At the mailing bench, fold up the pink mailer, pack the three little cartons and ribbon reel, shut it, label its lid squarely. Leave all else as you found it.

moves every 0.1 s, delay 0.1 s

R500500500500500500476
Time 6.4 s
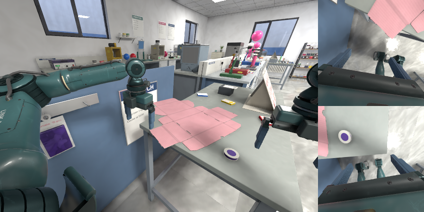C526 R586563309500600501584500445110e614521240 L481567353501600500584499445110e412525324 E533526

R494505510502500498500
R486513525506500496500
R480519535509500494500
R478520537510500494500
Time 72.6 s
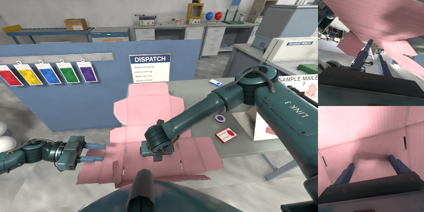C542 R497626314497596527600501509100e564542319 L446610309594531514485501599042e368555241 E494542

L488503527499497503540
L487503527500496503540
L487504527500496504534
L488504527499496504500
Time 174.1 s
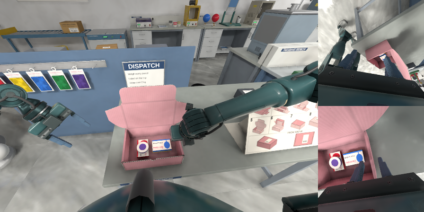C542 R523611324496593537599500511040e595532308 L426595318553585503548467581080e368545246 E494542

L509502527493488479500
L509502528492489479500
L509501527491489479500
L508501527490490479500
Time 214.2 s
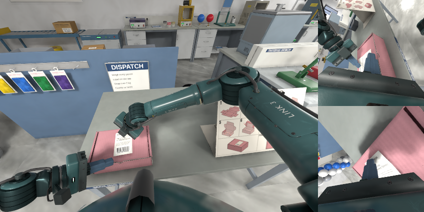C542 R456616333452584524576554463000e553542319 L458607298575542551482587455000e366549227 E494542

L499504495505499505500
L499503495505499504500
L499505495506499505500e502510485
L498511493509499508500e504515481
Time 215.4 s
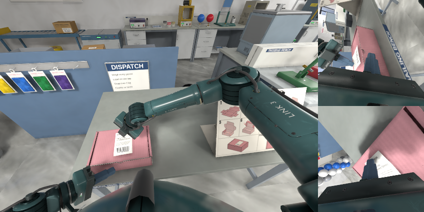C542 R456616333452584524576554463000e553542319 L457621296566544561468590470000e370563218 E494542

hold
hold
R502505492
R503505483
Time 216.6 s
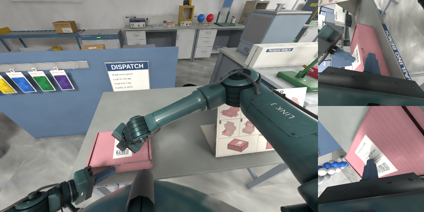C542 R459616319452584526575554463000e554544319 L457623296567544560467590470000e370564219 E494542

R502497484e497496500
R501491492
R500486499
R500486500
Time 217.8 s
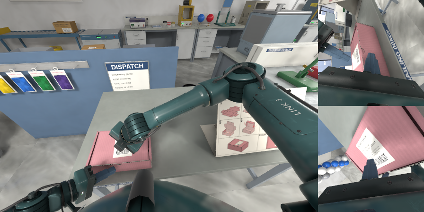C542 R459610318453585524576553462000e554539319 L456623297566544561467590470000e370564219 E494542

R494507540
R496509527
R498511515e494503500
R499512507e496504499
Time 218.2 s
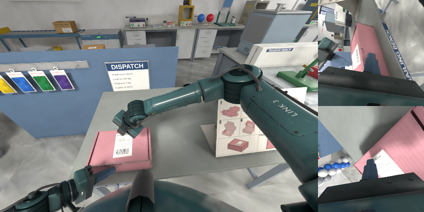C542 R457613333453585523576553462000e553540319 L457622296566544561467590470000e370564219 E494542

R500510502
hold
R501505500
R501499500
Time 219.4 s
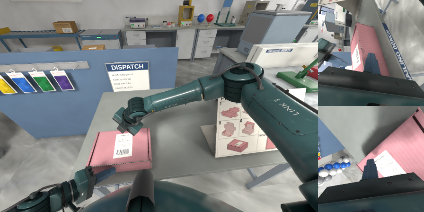C542 R457611334453585524576553462000e553539319 L456623296566544561468590470000e371565218 E494542

R529478501500500500540 L483491488500500500540
R526481500500500500540 L481491491500500500540
R524482501500500500540 L478491493500500500540
R521485500499500500540 L480492494500500500540
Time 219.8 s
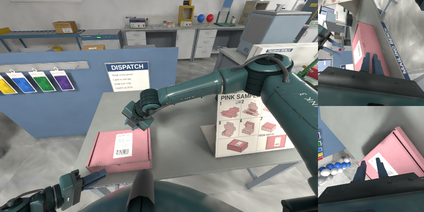C542 R469602334452585524576553462034e565534318 L448620292566544560467590470014e370557211 E494542

R517489500499500500532 L485494496500500500540
R512492500 L489494499501500499540e503499485
R509493501 L491493500502500499534e510511475
R509493500 L490496498500499500500e514515471
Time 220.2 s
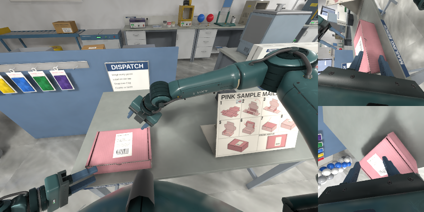C542 R475596334452585523576553462069e573529316 L442615290567543561468590471050e370551205 E494542

R509492501 L490498497e512510477
R509495500 L489499498e509506484
R509494501 L490497499e509506487
R513491500 L486495498e512507481
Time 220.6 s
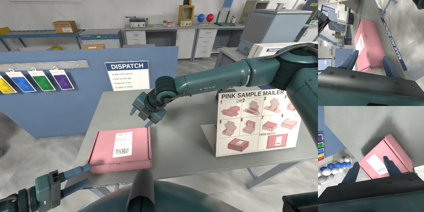C542 R479593335452585523576553462070e577528315 L438614290566544561468590470070e375555195 E494542

R523483500 L475490495e521512471
R528479501 L469488493e525515470
R519486500 L481493495e515510484
L494498500e504503496
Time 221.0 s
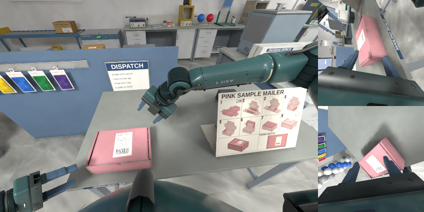C542 R488586335452585524576553462070e586524312 L427609287566544561468590470070e383560184 E494542

Le499500502
hold
hold
hold
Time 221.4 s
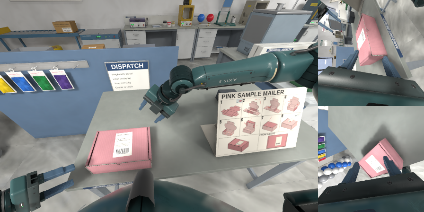C542 R489585335452585523576553462070e588524311 L427610287566544561468590470070e384560183 E494542

hold
hold
hold
hold
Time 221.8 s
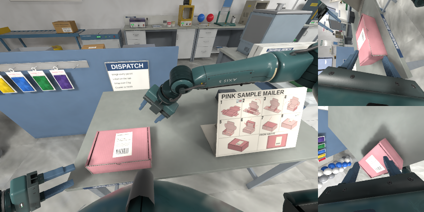C542 R489585335453585523576553462070e588524311 L427610287566543561468590471070e384560183 E494542

hold
hold
hold
hold
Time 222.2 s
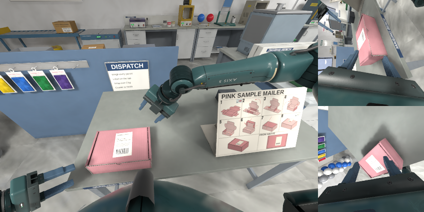C542 R489585335453585523576553462070e588524311 L427610287566543561468590471070e384560183 E494542

done
